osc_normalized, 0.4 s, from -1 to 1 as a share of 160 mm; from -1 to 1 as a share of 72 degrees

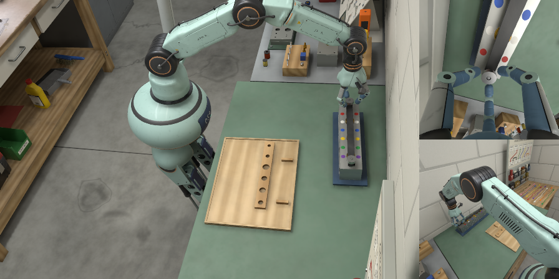R 642 23 109, -1 0 -100, -99 13 0, 37, tips 0 -26 146, 23 13 147, -23 13 146. Base. Camera 614 -1221 1270, -27 63 -72, 96 23 -16

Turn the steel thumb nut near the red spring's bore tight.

[0.000, 0.000, 0.000, 0.000, 0.000, -0.049, 0.65, 0.000, 0.038, 0.000, -0.041, -0.018, 0.001, 0.032, -0.015, 0.001, 0.000, 0.000, 0.000]
